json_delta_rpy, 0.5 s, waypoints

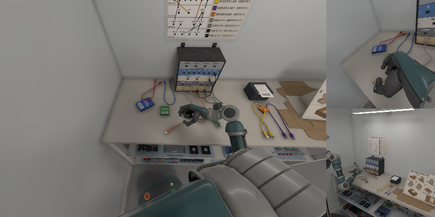R 354 -223 121, -2 82 -58, 100 -1 -4, 15, tips 17 26 106, 17 68 108, 7 44 75, -10 40 66, -22 39 60. Base. Camera 117 -31 633, 54 -21 -82, -37 -93 0

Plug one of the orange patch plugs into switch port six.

{"arm": {"position": {"x": 28.7, "y": 39.5, "z": -54.0}, "rotation": {"roll": -16.7, "pitch": -11.9, "yaw": 17.3}, "thumb": {"thumb_x": 0.0, "thumb_y": -0.1, "thumb_z": 0.0}, "index": {"index_x": 0.1, "index_y": 0.5, "index_z": -0.1}, "middle": {"middle_x": 0.0, "middle_y": 0.0, "middle_z": 0.1}, "ring": {"ring_x": -0.1, "ring_y": 0.7, "ring_z": -0.5}, "little": {"little_x": 0.4, "little_y": 0.0, "little_z": 0.2}}}
